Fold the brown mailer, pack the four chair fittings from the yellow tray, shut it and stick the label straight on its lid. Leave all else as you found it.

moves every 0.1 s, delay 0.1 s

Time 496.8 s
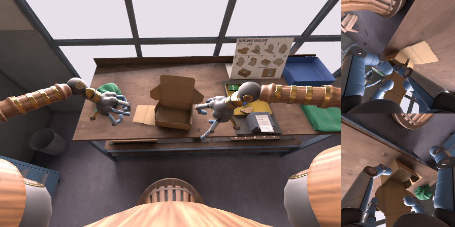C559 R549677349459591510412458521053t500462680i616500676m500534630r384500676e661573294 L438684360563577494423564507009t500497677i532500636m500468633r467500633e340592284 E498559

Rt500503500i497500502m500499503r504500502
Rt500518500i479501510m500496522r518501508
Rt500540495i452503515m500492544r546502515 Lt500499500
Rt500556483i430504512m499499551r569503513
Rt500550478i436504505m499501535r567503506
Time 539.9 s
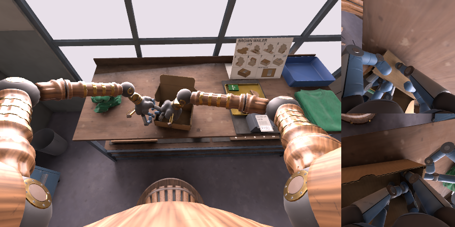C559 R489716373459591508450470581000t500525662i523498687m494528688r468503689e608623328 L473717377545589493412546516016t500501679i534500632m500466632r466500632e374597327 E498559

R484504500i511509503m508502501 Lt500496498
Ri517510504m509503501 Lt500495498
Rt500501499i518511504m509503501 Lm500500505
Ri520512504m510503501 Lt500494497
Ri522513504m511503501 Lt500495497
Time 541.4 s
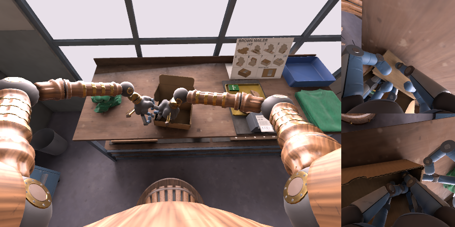C559 R486717374460591507449471581000t500525660i525503689m500530687r470504690e606623329 L473717377545589493412545515015t500501679i534500632m500466631r466500632e374596327 E498559

R492497500t500501499i531518501m508504501r497500500 L506511496500500502500t500492496
R492496500i531519502m507502501 L506514496500500503500
Ri534519503m506499500r495500501 L507517496500501503500t500493496
R491495500t500501499i536519503r494500501 L508519495501501503500
Ri531520504m506497499r494500501 L508518495m500500509
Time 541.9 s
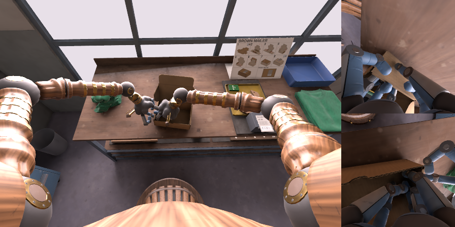C559 R487717375460591507449471581000t500525661i527503686m501529688r471504690e606623329 L472718377543590493411543516014t500498678i534500632m500464628r466500632e375596328 E498559

R492495499t500501499i539521504m505495499 Lt500496497m501501509
Ri532521504m505494498 Lt500497498
R492496499i537521504m504493498 Lm501502511
Ri536522503m499502500
Rt500501499i535522503m497506501 Lm501502512
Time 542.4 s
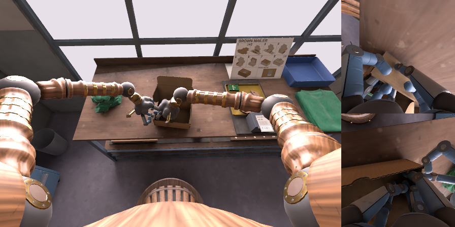C559 R487717375460591507449471581000t500524661i528503687m502529688r473504689e606622329 L472719377543590494411543516014t500498677i534500632m500465626r466500632e375596328 E498559

Ri533523503m497507501r494500501 Lt500498499m501501513
Ri534523503m498508501 Lm501501514
Rt500502499i533523502m499508502 Lm501500515
Rt500502499i532523502m500500501r494500501 Lt500498500
Rt500502499i532523501m501498501 Lt500498500
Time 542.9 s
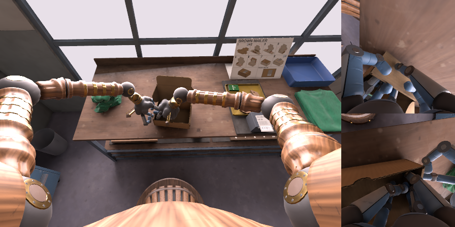C559 R487716375460591507449471581000t500526660i527504689m498535689r473504689e606622330 L472718378542590494411543516014t500499678i534500632m500466627r466500632e375596329 E498559

Rt500502499i533523501m502497500r494500501 Lt500499499m501500514
R493497500t500503498i536523501m503501501 Lt500499499m501500514
R509491500501497502500i538523502m503497500r494500501 Lt500499499
R527483499502493501500t500502499i537523501e527483496 Lt500497499
R531473497503489500500i532518500m501496499e530473500
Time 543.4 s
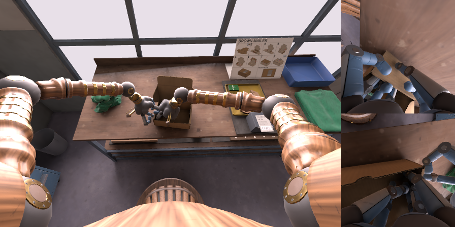C559 R491714375460591507446470578000t500527660i539514690m499536690r474504689e612619329 L473718378543590494411543516016t500500679i534500632m500465628r466500632e376596329 E498559

R525465495505486498500i520509499m500498499r494500501e525468504 Lm500500514
R521462494506484497500i499502500e521465506 Lt500499499m500501514
R520462494506482497500i478483501 Lt500496497
R523466492507482498500i473481501m501499499 Lt500497498m500502514
R527471488507483499500i478484500 Lt500498498
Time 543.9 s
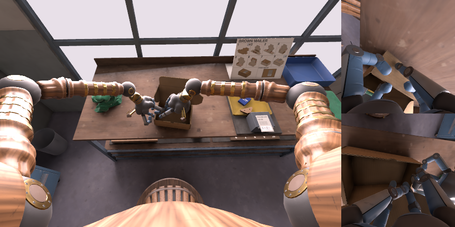C559 R504695372462592506425465556000t500528660i550518691m498536690r475503688e625601329 L473718378543590494411543516016t500500679i534500632m500464629r466500632e376596329 E498559

R531476485507483500500t500498501i487492499m501502500 Lt500498499
R533478484507482501500m500504501e530472484 Lm500502514
R535479483506483501500t500501499i496498499e531470481 Lm500502514
R537480482506484500500m500495500
R541485479504487498500t500503498m500494499 L505513495e511503507
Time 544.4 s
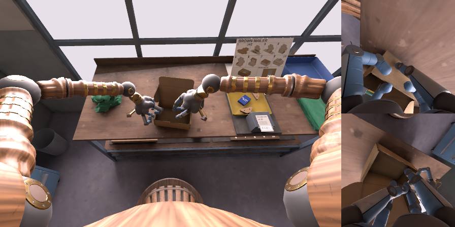C559 R521683363460591507412459524000t500528660i532506690m499539690r475503688e643586319 L473718378543590494411543516016t500501679i534500632m500465629r466500632e376596329 E498559

R544490476502492495500 L504506495t500497498
R545493475500497493500t500498502m500498500 L503500495500500502500m500501514
R545495473498499493500t500500499m500498500e520474477 L501495496t500494497
R546496472498500492500m500498500e518473477 L483488500499499497500m500498511
R544496473498500492500t500502498m500496499e516475477 L464481502498498490500m500498508
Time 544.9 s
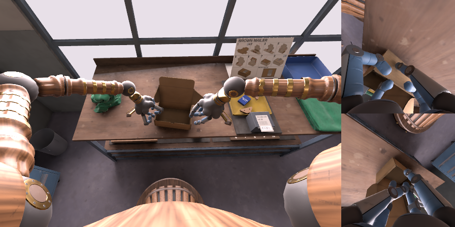C559 R545678349468595505406468514000t500528660i532505690m499537690r475503688e656572302 L472714376542590493411543515011t500499678i534500632m500468641r466500632e372592326 E498559

R528496481499500494500t500503498e509483486 L452476503499498487500t500501501m500498497
L450474502498499486500t500503501m500499492
Rt500502499m500498499 L452472501498499485500t500503501m500499491e471519456
Rt500500499 L456470498498500484500e476517458
R501501500t500501499m500499500 L457469496497500484500m500500495e482516463
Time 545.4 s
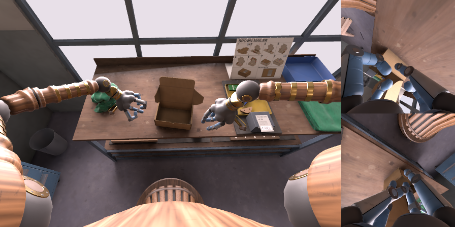C559 R555677343474597504404474514000t500529660i532505690m499536690r475503688e659568298 L449700377563577492424564511015t500500678i534500632m500466637r466500632e353600302 E498559

Rm500497500 L459469495497500485500m500500496e487514469
L472478496499500490500
Rm500498500 L489491498
Rt500501499m500497499
Rm500496499
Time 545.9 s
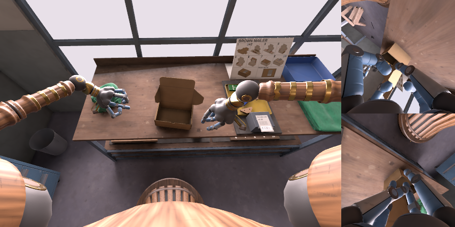C559 R555677343475597504404474514000t500529660i532505690m499538691r475503688e659568298 L435689376576565490436576509015t500500678i534500632m500466632r466500632e348603292 E498559

hold
Rm500498500
hold
L499499498
Rt500500499m500496499
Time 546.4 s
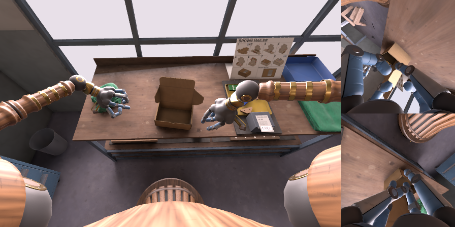C559 R555677343475597504404474514000t500529660i532505690m499538691r475503688e659568298 L435689376576565490436576509015t500500678i534500632m500466632r466500632e348603292 E498559

Rm500495499
hold
hold
Rt500498502i502500500m500499499r491500502
Rt500472519i519499502m501516501r474499504
